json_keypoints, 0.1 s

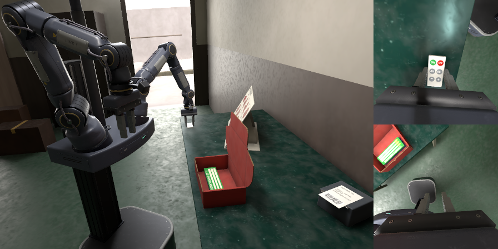R 379 -267 349, 0 0 -100, 0 -100 0, 30. L 170 601 14, 0 0 -100, -87 -50 0, 39. Base. Camera 837 -777 622, -42 83 -37, 90 43 -6
{"right": {"points": [379.2, -267.2, 469.0, 378.9, -242.3, 348.9, 378.9, -292.5, 349.0]}, "left": {"points": [170.4, 600.5, 133.6, 144.9, 586.1, 13.6, 195.7, 615.5, 13.6]}, "base": [0.0, 0.0, 0.000]}

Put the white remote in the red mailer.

{"right": {"points": [379.3, -267.0, 469.1, 379.0, -241.9, 349.1, 379.0, -292.1, 349.1]}, "left": {"points": [171.4, 599.0, 159.5, 150.0, 587.2, 39.4, 192.6, 611.8, 39.5]}, "base": [-0.1, 0.1, 0.000]}
